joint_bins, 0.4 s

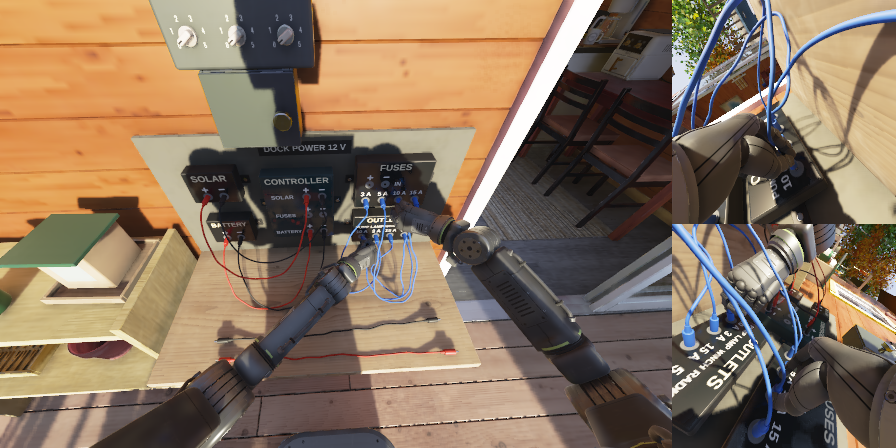R joints 16 42 -19 108 69 -29 -103, 592 -201 227, 97 0 -24, 0 100 0, 12, tips 13 22 104, 12 57 105, 5 37 62, -9 34 56, -18 33 50. L joints 25 -1 -47 72 -13 -13 -51, 598 -112 88, 97 0 -24, 0 100 0, 0, tips 14 -39 103, 19 -46 105, 4 -37 100, -9 -35 53, -18 -33 48. Torso joints 687. Base. Camera 132 -6 654, 70 -4 -71, -6 -100 0

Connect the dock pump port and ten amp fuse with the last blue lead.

128 128 128 128 127 128 129 39 128 128 128 128 128 128 128 128 128 128 128 128 128 128 128 128 129 128 129 128 127 128 5 129 123 127 127 133 126 130 120 131 128 128 128 128 128 128 128 128 128 128
